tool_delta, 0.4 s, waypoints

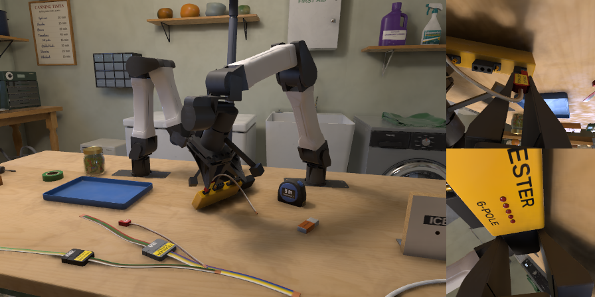R 52 304 804, 84 48 -25, -37 85 37, 36. L -30 254 672, -34 88 33, -71 -1 -71, 17. Camera 333, 0 24 97, 100 0 0

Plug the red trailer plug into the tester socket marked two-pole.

R500499501500499501490 L499500501501499500490
